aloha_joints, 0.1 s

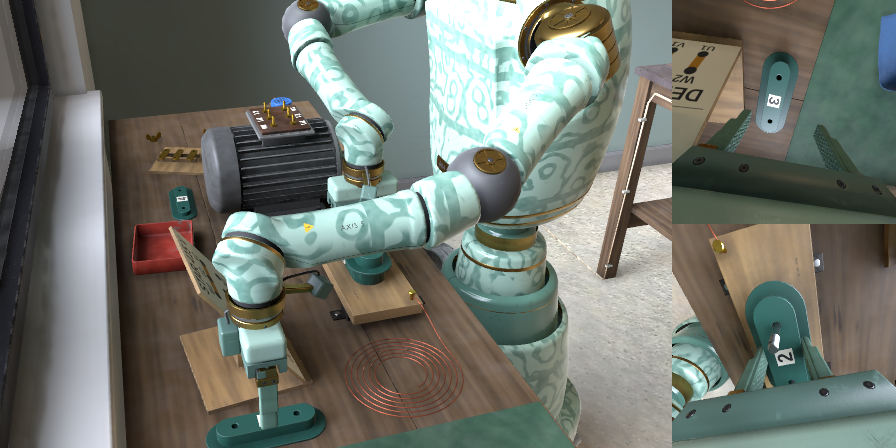R joints 93 -10 -111 89 108 -83 34, 354 110 80, 0 0 -100, 100 1 0, 46. L joints 73 40 -58 47 99 -103 33, 599 444 93, 1 -1 -100, 0 100 -1, 88. Torso joints 294. Base. Camera 703 1112 716, -25 -83 -49, -96 29 0
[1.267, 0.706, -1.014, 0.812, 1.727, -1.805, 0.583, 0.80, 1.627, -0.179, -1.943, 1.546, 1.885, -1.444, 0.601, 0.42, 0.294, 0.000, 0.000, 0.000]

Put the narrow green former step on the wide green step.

[1.229, 0.679, -1.013, 0.764, 1.683, -1.728, 0.529, 0.80, 1.628, -0.178, -1.942, 1.547, 1.885, -1.443, 0.600, 0.32, 0.294, 0.000, 0.000, 0.000]
